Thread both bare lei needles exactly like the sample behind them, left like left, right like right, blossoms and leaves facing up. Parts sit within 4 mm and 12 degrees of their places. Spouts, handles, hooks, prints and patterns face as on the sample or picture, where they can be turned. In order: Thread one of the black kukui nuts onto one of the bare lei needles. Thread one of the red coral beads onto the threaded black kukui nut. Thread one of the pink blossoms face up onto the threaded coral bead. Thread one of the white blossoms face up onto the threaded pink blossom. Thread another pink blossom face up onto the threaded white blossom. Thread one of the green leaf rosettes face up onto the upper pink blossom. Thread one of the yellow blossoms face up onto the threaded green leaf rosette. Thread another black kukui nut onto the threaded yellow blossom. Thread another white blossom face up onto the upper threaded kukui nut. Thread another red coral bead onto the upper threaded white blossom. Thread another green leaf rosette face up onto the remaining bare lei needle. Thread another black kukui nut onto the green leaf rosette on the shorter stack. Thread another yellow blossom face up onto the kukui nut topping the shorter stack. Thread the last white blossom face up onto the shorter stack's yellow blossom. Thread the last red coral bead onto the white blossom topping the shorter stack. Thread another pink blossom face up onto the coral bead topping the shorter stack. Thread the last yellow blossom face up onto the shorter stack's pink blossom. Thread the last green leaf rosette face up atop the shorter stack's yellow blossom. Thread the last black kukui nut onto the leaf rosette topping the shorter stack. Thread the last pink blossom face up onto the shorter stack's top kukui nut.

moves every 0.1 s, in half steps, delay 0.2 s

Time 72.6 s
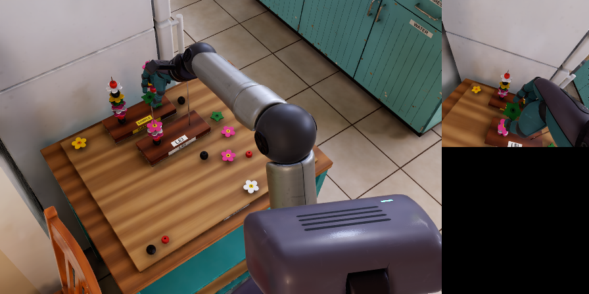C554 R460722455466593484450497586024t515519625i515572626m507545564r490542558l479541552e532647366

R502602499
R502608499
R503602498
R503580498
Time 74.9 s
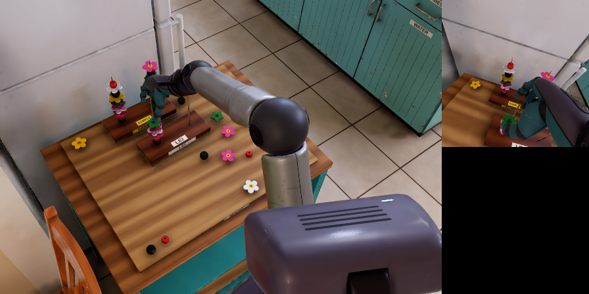C554 R455733456466593484449496586039t515510625i515583626m506543573r490540563l478540557e527650372

R393560467
R402574466r500500501
R412586467l500499501
R420594469500498500500
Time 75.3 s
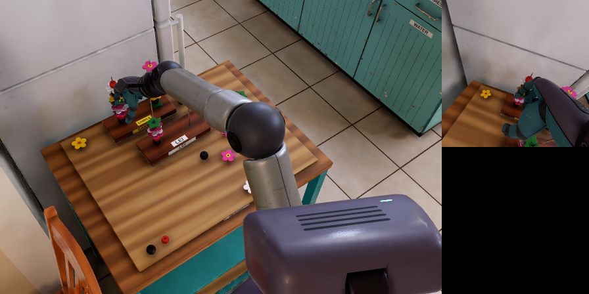C554 R436737452467593483447497585038t515510625i515583626m506543574r490540565l479540559e517655374

R419598479
R415596491500496500500
R409588512501496502500
R407578529501496502500
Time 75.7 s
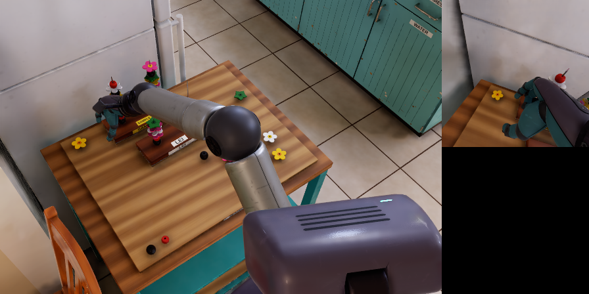C554 R423752448467593482447497584038t515511625i515583626m506543574r490540566l478539559e507664378

R415570541501496502500
R426564548500496500500
R442556543501496502500
R456548532501496502500
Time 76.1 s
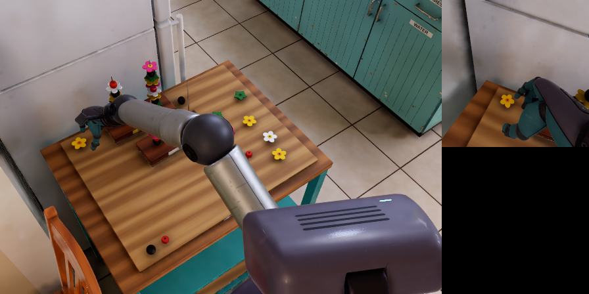C554 R409764452467593482445497583038t515511625i515583626m506543574r490540566l478539559e496679384

R473534521
R484522512
R493512507
hold
